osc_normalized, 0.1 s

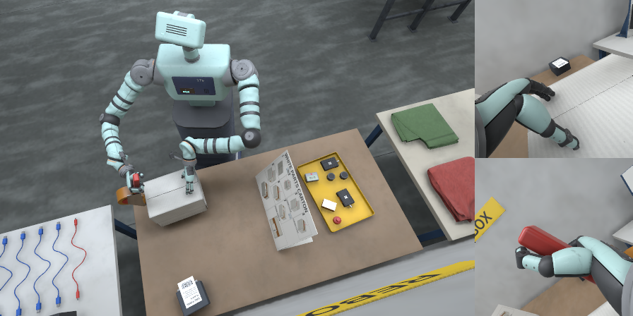R 559 -154 407, 15 99 -3, 99 -15 -2, 2, tips 67 17 83, 16 31 60, 5 32 57. L 477 -46 217, 21 -35 -91, -91 -41 -5, 78, tips 12 6 104, 18 -85 105, 3 -85 106. Base. Camera 928 249 1480, -43 -3 -90, -4 100 -2

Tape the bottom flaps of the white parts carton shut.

[-0.024, 0.059, -0.001, -0.072, -0.033, -0.005, 0.86, 0.000, 0.000, 0.000, 0.000, 0.000, 0.000, -0.009, 0.000, 0.001, 0.000, 0.000, 0.000, 0.000, 0.000, 0.000, -0.89, 0.000, 0.000, 0.000, 0.000, 0.000, 0.000, 0.000, 0.000, 0.000, 0.000, 0.000, 0.000]
